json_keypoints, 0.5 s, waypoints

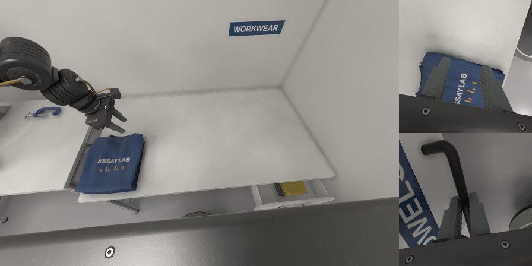R 174 -540 652, 57 1 -82, -82 -1 -57, 12. L 493 261 1132, 14 -26 -96, -99 -1 -14, 41. Base. Head -5 55. Camera 122 -6 1574, 57 -5 -82, -9 -100 0
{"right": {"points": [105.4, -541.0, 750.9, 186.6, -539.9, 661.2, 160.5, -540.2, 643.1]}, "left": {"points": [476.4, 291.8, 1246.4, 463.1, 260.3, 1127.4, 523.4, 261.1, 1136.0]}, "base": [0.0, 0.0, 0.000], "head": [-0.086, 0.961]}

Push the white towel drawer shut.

{"right": {"points": [161.5, -540.9, 751.4, 238.4, -539.8, 658.7, 222.0, -539.9, 647.3]}, "left": {"points": [476.8, 291.6, 1246.3, 463.4, 260.1, 1127.3, 523.7, 260.9, 1135.9]}, "base": [-0.1, 0.0, 0.000], "head": [-0.084, 0.960]}
